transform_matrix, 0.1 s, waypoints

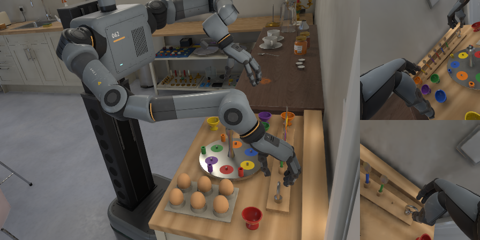R 777 -190 110, -1 0 -100, 97 25 -1, 33, tips 17 22 123, 26 71 125, 6 71 125, -15 72 121. L 521 138 211, 0 0 -100, -100 0 0, 96, tips 17 13 122, 29 -106 123, 6 -107 125, -18 -107 121. Base. Camera 971 -782 655, -56 66 -50, 81 57 -14
right matrix: -0.248 0.969 -0.005 0.777 0.969 0.248 -0.004 -0.190 -0.002 -0.006 -1.000 0.110; gripper: 0.033; thumb: 0.017 0.022 0.123; index: 0.026 0.071 0.125; middle: 0.006 0.071 0.125; ring: -0.015 0.072 0.121
left matrix: 0.001 -1.000 0.000 0.521 -1.000 -0.001 0.001 0.138 -0.001 0.000 -1.000 0.211; gripper: 0.096; thumb: 0.017 0.013 0.122; index: 0.029 -0.106 0.123; middle: 0.006 -0.107 0.125; ring: -0.018 -0.107 0.121
base: 0.000 0.000 0.000

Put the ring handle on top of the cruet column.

right matrix: -0.247 0.969 0.003 0.780 0.969 0.247 -0.008 -0.189 -0.008 0.001 -1.000 0.106; index: 0.026 0.072 0.124; middle: 0.006 0.071 0.124
left matrix: 0.001 -1.000 0.000 0.521 -1.000 -0.001 0.000 0.138 0.000 0.000 -1.000 0.212
